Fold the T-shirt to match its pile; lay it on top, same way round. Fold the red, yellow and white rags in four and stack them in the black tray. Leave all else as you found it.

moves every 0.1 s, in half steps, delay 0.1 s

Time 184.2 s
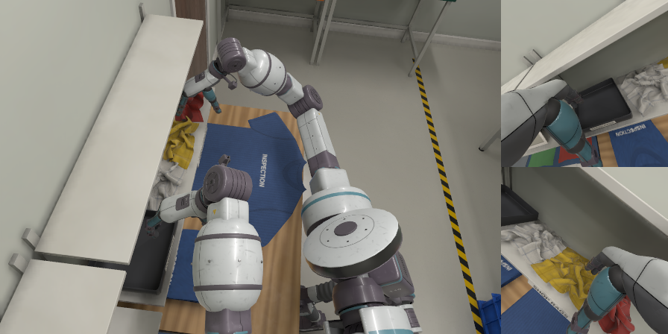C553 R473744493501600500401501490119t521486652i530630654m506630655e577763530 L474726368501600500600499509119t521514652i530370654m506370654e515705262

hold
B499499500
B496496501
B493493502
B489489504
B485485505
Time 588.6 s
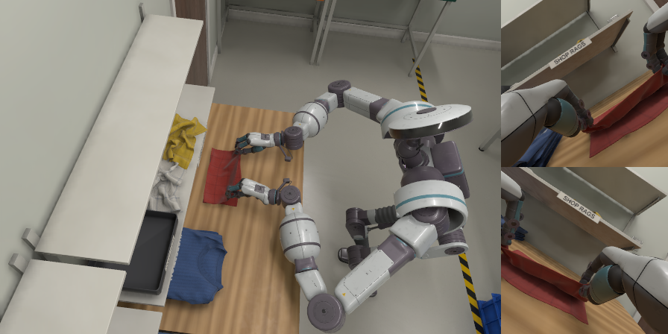C553 R516836519435576501424435501000t523557652i531573654m505565654e641823611 L510836461436576512575565486000t517441651i535440654m506426653e589815337

R508508500500500498500 L508508500500500498500
hold
hold
R500500500
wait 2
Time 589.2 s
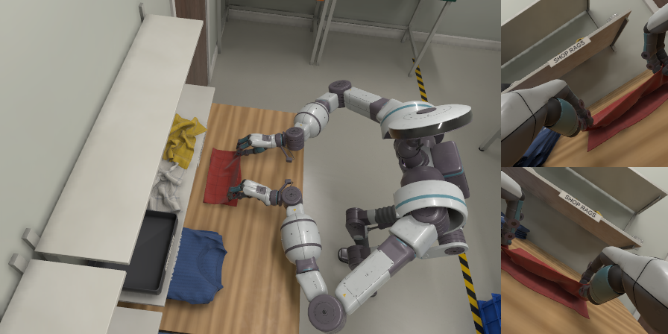C553 R517837519436577501423436501000t523557652i531573654m505565654e642823611 L511837461437576512575564486000t517441651i535440654m506426653e590816337

R498504502 L502504498498500498500
R493510503498500498500 L504510499
R491512502 L504512499
R491510502500500498500 L504512499500498498500
R491510502500500498500 L505510497
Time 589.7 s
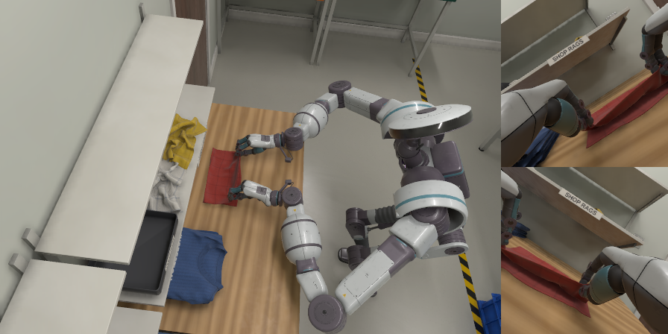C553 R516839519437577501423437501000t523557652i531573654m505565654e641824610 L512839461438577512576563485000t517441651i535440654m506426653e590817337

R491510502500500498500 L505510497498500498500
R492510500500500498500 L504512499
R494508501500500498500e494494501 L504510499500500498500
R496506501 L502508498500500498500
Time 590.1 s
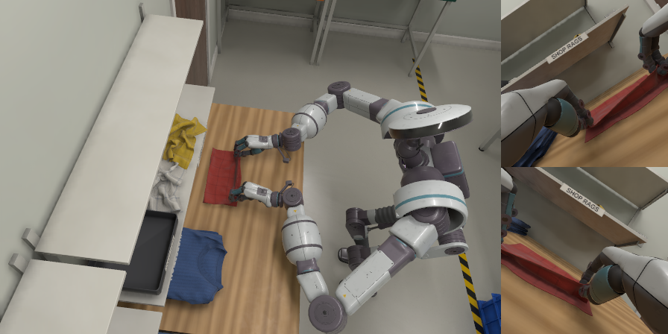C553 R514841519438578501422438501000t523557652i531573654m505565654e641824610 L513841461439578511577562485000t517441651i535440654m506426653e591818337

hold
hold
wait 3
Rt501517492i499489496m502492496 Lt506485494i494512495m500504499
Rt500506497i499492498m501498498 Lt505497498i495504497m500504500
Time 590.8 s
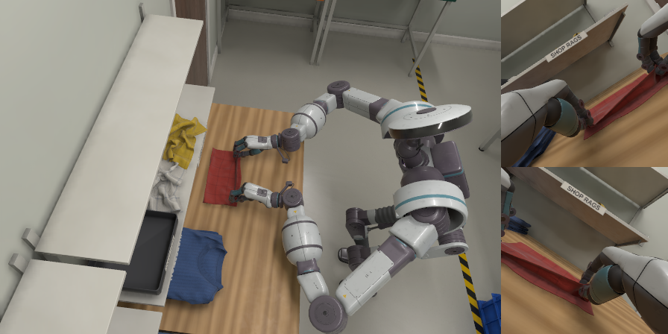C553 R514842519438579501421438501000t523557652i531573654m505565654e640824610 L514842461439579511577562485000t517440650i534440654m506426653e591818337

Rt499493501i499496501m501504500 Lt505509502i497493500m500503501
Rt498489502i499498501m500506500 Lt506513503i499496499
Rt498490501m500506500 Lt509514503i499491500m500504500
Rt499493501i500499500 Lt509511502i499489500
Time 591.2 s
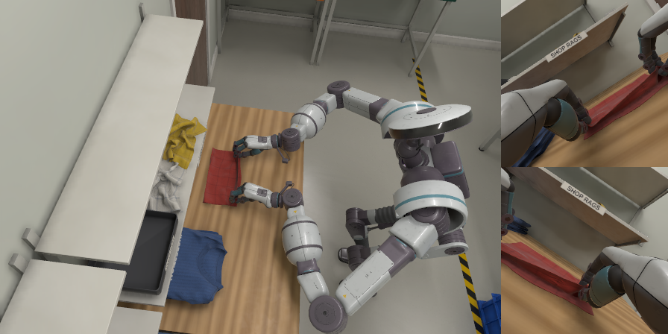C553 R514842520438579501421438501003t521547653i529571655m506570654e640824610 L514842461439579511577562485001t519453653i530434654m506429654e591818337

Rt500498500m500501500 Lt505506501
Lt500500501i500497501
Rt501499500i500502500m500501500 Lt498499500i500500501m500497500
L500498500e496492499
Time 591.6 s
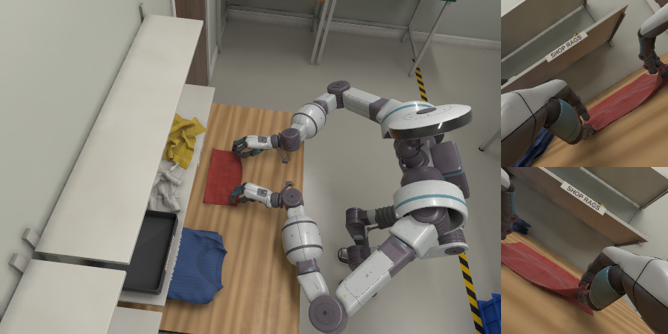C553 R514842520438579501421438501006t521544653i530570655m506571654e640824610 L514842461439579511577562485008t523457654i530427655m505430654e591818337

R502500500t500497500i500504500m500503500 Lt499502499i500498500m500496500
hold
hold
R500498500
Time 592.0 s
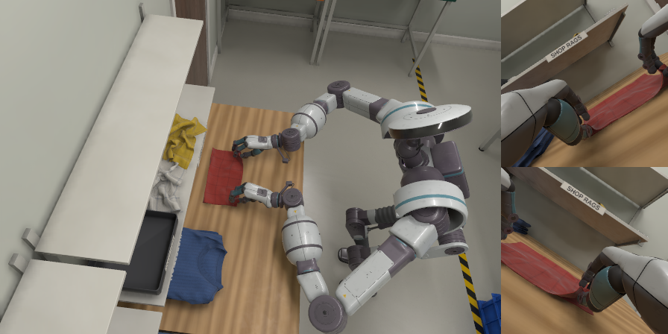C553 R514842520438579501421438501012t521542653i530574655m506574654e640824610 L514842461439579511577562485013t522459653i530425655m505426654e591817337

Rt500498500i500503500m500502500 L502498498t500502500i500498500m500498500
hold
R502500500i500502500m500502500
hold
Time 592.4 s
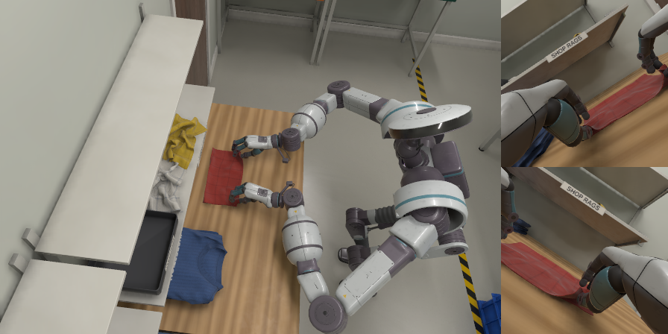C553 R514842520438579501421438501016t521540653i530576655m506576654e640823610 L514842460439579511577562485016t522460653i530424655m505424654e591817336

Rt500498500i500502500m500503500 L500500500t500502500i500498500m500497500
R502498500
Rt500497500i500503500m500503500 L502498498t500503500i500497500m500497500
R502498502t500497500m500502500 Lt500503500i500497500m500498500
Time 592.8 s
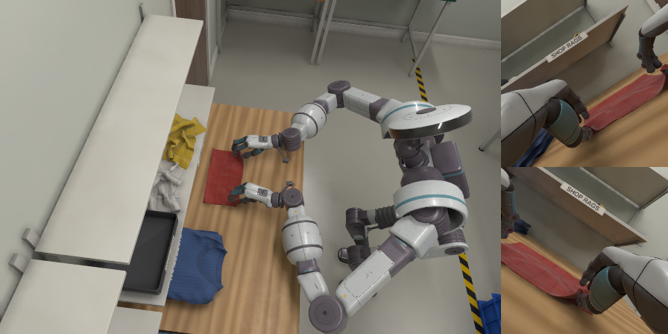C553 R515842520438579501421438501020t521538653i530579655m506579654e641823610 L514842460439579511577562485021t521462653i530422655m505421654e591817336

R503498503t500497500i500503500m500502500 L502498498t500503500i500497500m500497500
R504498501t500497500i500503500m500503500 L504498499t500503500i500497500m500497500
R510498500 L509498496
R520498500t501497500i500502500m500503500 L518496494t500502500i500498500m500498500
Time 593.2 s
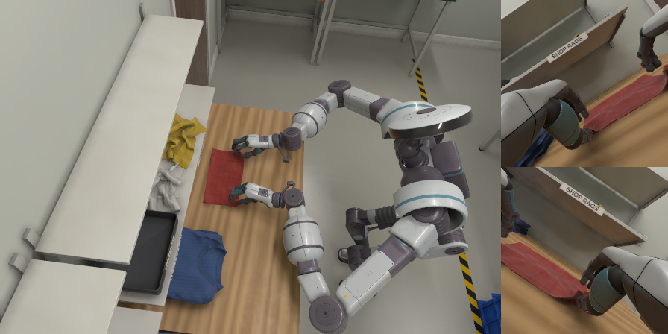C553 R515841520438579501421438501026t521535653i530582655m506582654e641823611 L515841460439579511577562485027t521466653i530418655m505418654e591817336

R531496501i500502500 L530496492t500502500i500498500m500498500
R540496503t500498500i500502500m500502500 L539496490t500502500
R542496503t500498500i500502500m500502500 L537496490t500503500i500498500m501498500e509494486
R538496504 L532494493t500502500
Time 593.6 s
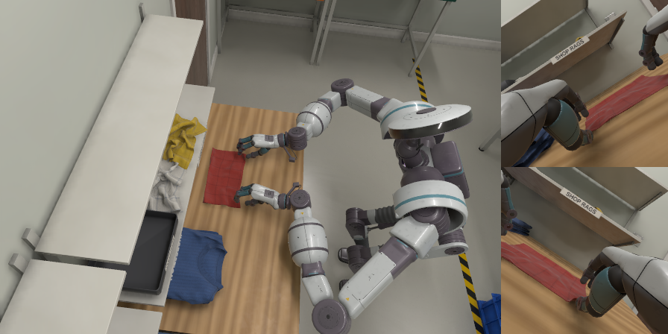C553 R522840521438579501421438501031t521532653i530584655m506584654e645822613 L522841458439579512577562485031t521468653i530416655m505416654e594817334

R529494507500500498500t500497500i500503500m500502500 L524490495498502498500t500503500i500497500m500497500
R523488507498498498500i500502500e515474518 L517488498497506493500
R514488509498498498500e511474515 L508484500497508493500
R507492506
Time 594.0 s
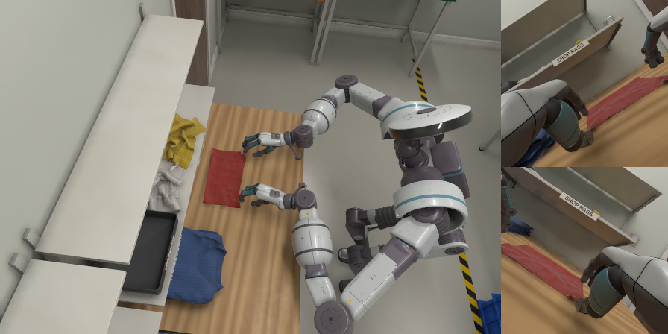C553 R528838522439579500421439501036t521530653i530587655m506586654e650819616 L527838457442580513578560483037t521471653i530413655m506413654e595815331

R502500500500500498500
hold
L500500500
hold
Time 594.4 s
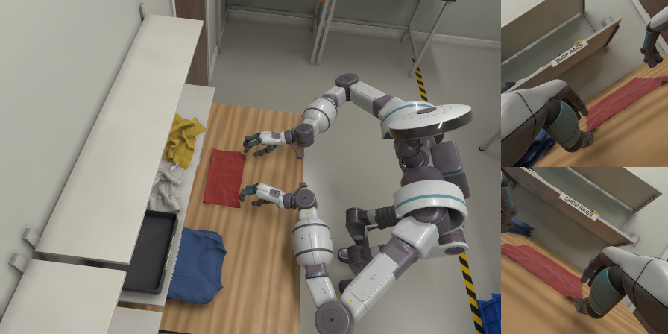C553 R529838522439580500420439500037t521529653i530587655m506586654e650817617 L527838457443581513579559481037t521471653i530413655m506413654e595813330

hold
hold
L500498500
hold
hold
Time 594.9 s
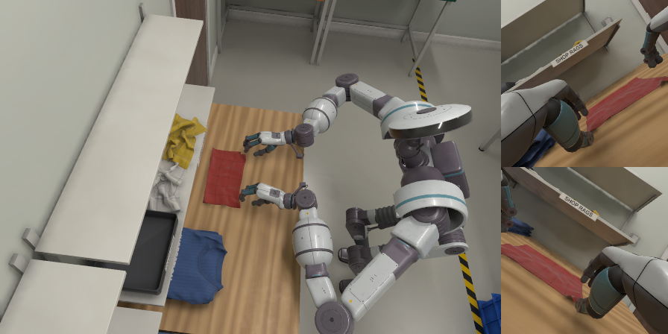C553 R529838522439580500420439500037t521529653i530587655m506586654e650817617 L527837458443581513579559481037t521471653i530413655m506413654e595813330

hold
R506488510500498498500t500498500i500502500m500502500 L503486503497510493500t500502500i500499500m500499500
R514476520501496494500i500501500 L505470503495520487500
R517468524499494494500t500497500i500503500m500503500 L507458504494526482500t500503500i500497500m500497500
R515468524500492492500t500499500i500501500m500501500 L507458506492530480500t500501500i500499500m500498500
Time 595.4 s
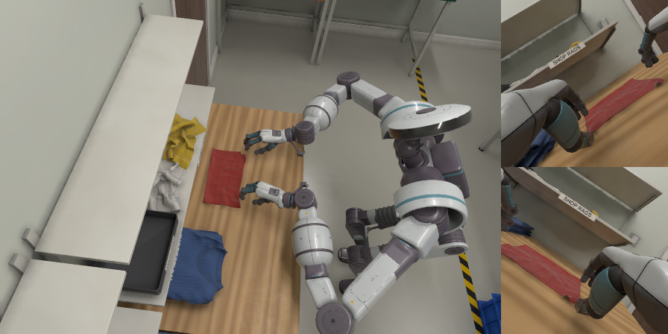C553 R531835525442581500419442499040t521528653i530588655m505588654e653811621 L528833458449585516580553472040t521472653i530412655m506412654e594806327

R511468523500492492500t500497500i500503500m500503500 L503460507492532480500t501503500i500497500m500497500e497426475
R510470521500494492500t500499500i500501500m500501500 L502462509494532482500t501501500i500499500m500499500
R508472518499496494500t500497500i500503500m500503500 L500470508493530484500t500503500i500497500m500497500
R507476516499496494500t500499500i500501500m500501500 L500480510493530486500t500501500i500499500m500499500
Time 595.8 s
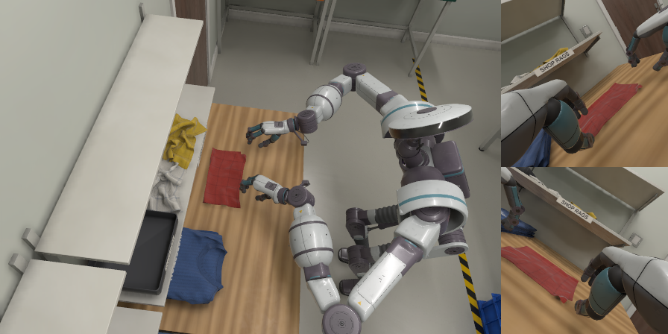C553 R534828530446584497416446495044t521526653i530590655m505590654e657803625 L529826460465591520577541452045t522474653i530410655m506409654e594792323

R505478515501496494500t500498500i500502500m500502500 L495484511494528488500t500502500i500498500m500498500
R505482515501496496500 L493486511494526488500
R505482513499496496500t500498500 L491488512494526490500t500502500
R503480513499496496500i500501500m500501500 L490490516494526492500i500499500m500499500
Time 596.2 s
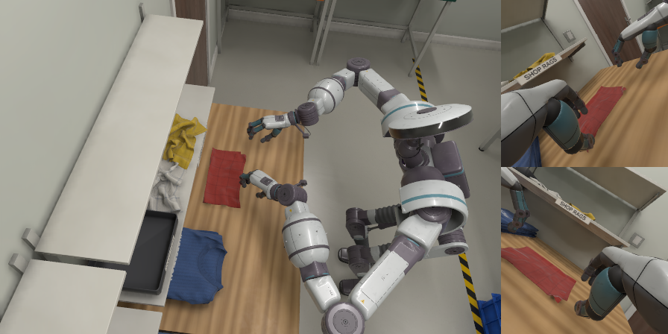C553 R535824533449586496414449492048t521524653i530592655m505592654e660797627 L529823463477595521569532435048t521476653i530408655m505407654e591785323

R503482513501496496500i500501500 L489492520494526492500e478464518
R503484513501498496500t501499500i500501500m500501500 L485490521494528492500t500501500i500499500m500499500
R504484511499498496500i500501500 L483490523492528492500
R504484511499498496500t500498500i500501500m500501500 L481490522491526494500t500501500i500499500m500499500
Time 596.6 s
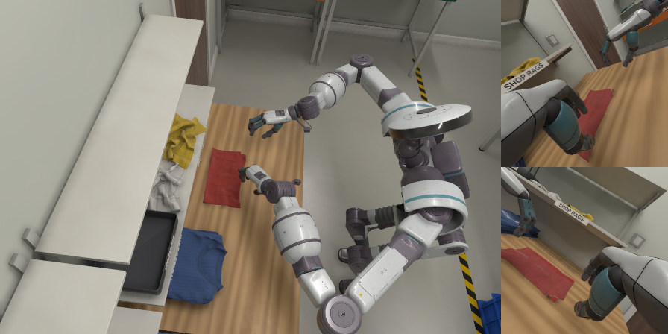C553 R536820535452587495413452490050t521523653i530593655m505593654e662793628 L526821467486597520555525421051t521477653i530407655m505406655e586778328

R504484511501496496500 L480492526491526494500
R504484511501496496500i500501500m500501500 L477492528491526494500t500501500i500499500
R502484511 L475492529491528496500
R502486509501498496500t500499500i500501500m500501500 L473494531491528496500t500501500i500499500m500499500
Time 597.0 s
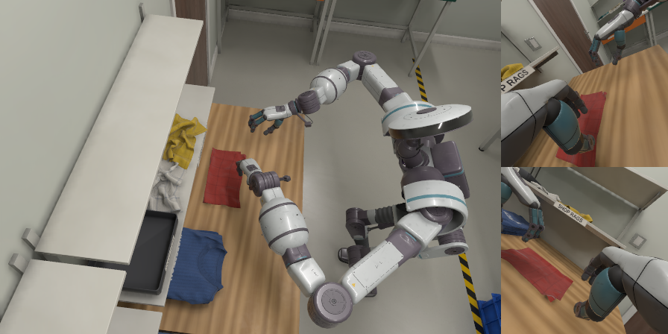C553 R537817538454589494412454488053t521521653i530594655m505594654e664790629 L522819472493599516539517410052t521478653i530406655m505406655e578776337

R502486509501498496500 L470496532491528496500
R502486509i500501500 L470496534490528498500t500501500i500499500e461492563
R503488507498498498500 L468496534492528498500e463492565
R503490507501498496500t500499500m500501500 L467496536492528500500t500501501m500499500
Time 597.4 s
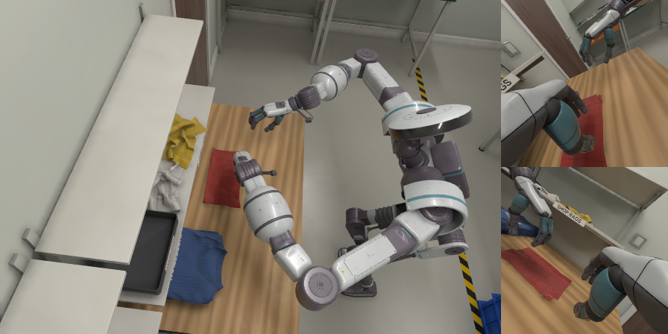C553 R537814540456590494411456487054t521521653i530595655m505595654e665788630 L516818479499600510519510402054t521479653i530405655m505405655e570775350

R501492504 L470498532492526500500
R500492502500498498500 L473498529492522500500t500501500
R500494502 L479498522494516501500
L484498517498510502500
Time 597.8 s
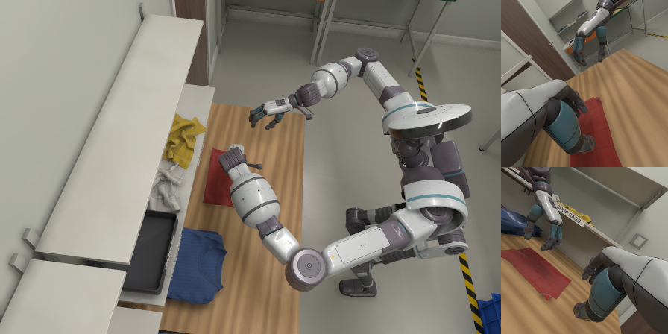C553 R537812541458591494411458485055t521520653i530596655m505596655e665787630 L509818486500600504501504400055t521480653i530405655m505404655e564775363

L492500508500506500500
hold
hold
hold
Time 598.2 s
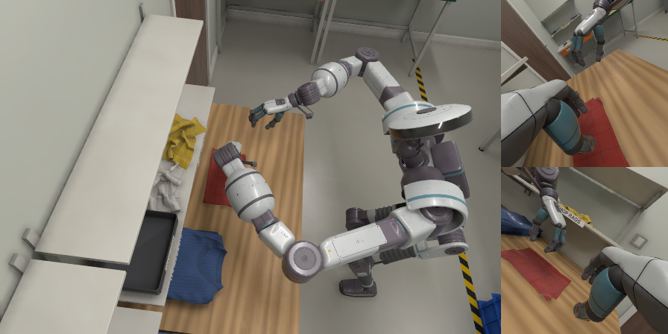C553 R537812541458591493411458485055t521520653i530596655m505596655e665787630 L508818487501600504497504400056t521480653i530405655m505404655e563776365

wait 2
L498500500
hold
L498500500
R500498500
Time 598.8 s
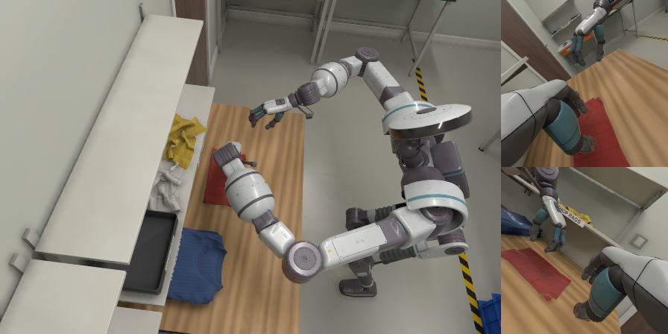C553 R537812541458591493411458485055t521520653i530596655m505596655e665787630 L508818487500600504497504400056t521480653i530405655m505404655e563776365

hold
R500500500
L498506502498500502500
L495516505
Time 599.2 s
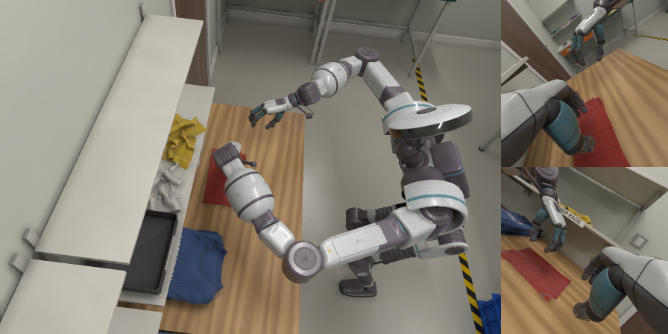C553 R537812541458591493411458485055t521520653i530596655m505596655e665787630 L507818487500600504497504400056t521480653i530405655m505404655e563776366

L490528510498502502500i500499500
L484540515497504503500e493512521
Re500494502 L482550516497506503500e495514523
L482554518497504503500
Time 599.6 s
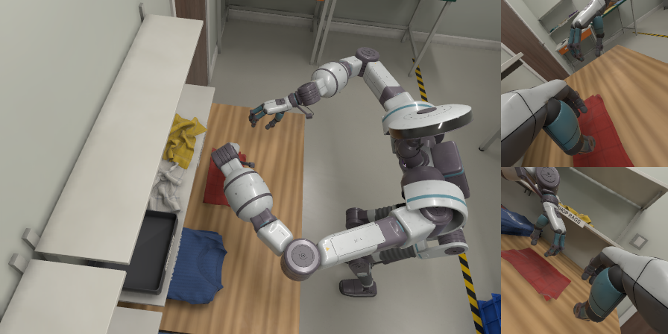C553 R537812541458591494411458485055t521520653i530596655m505596655e665787630 L505823489499600502495502400056t521480653i530404655m505404655e562778369

L482554516497504503500m500499500
L485550511
L490546508
L493540505e501516506
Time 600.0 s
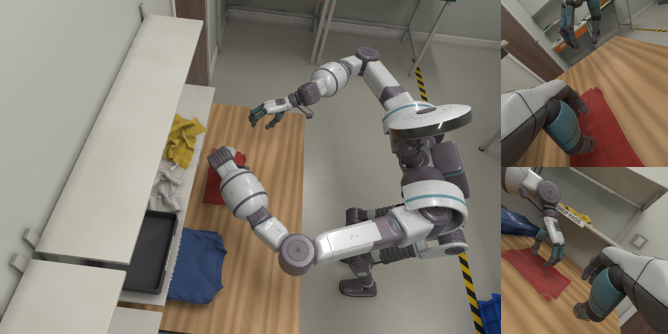C553 R537812541458591494411458485055t521520653i530596655m505596655e665786630 L502835492497600500492500400056t521480653i530404655m505403655e561783374

L497534503e502510502
L500528502
L500520502
L498512502
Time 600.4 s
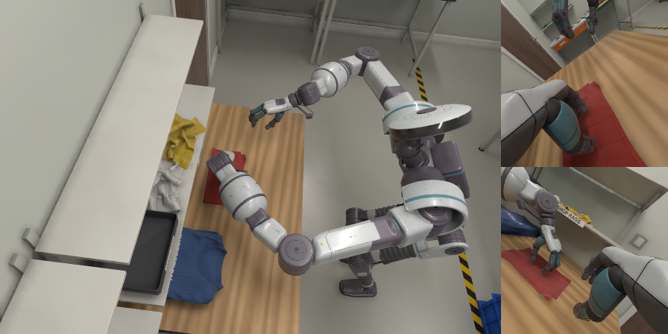C553 R537812541458591493411458485055t521520653i530596655m505596655e665786630 L501843493497600500492500400057t521480653i530404655m505403655e561786376

L500506502
L500502500
hold
hold
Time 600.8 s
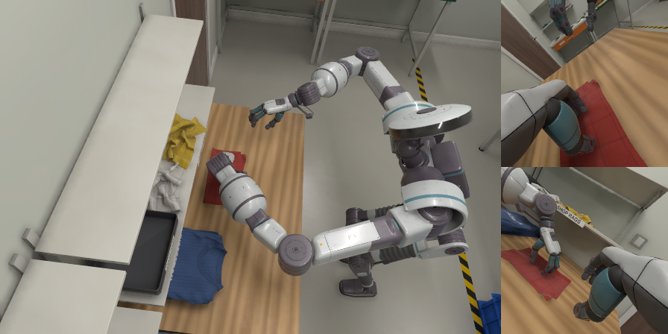C553 R537812541458591493411458485055t521520653i530596655m505596655e665786630 L500844493497600500492500400057t521480653i530404655m505403655e561787376

hold
L500508500
L500514500
L500512500
hold
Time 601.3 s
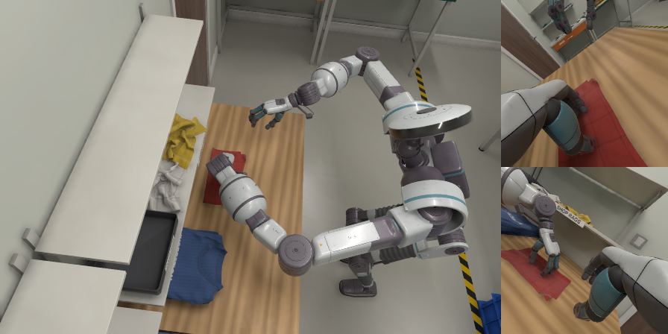C553 R537812541458591493411458485055t521520653i530596655m505596655e665786630 L500846493497600501492500400056t521480653i530404655m505403655e561788376

Li500499500
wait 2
L500506500
L500508500
hold
Li500498500
hold
L500508500
hold
Lm501500500
L500510500t500499500i500501500m501502500
Lt501497500m500501500
Lt501492500i500504500m500502500
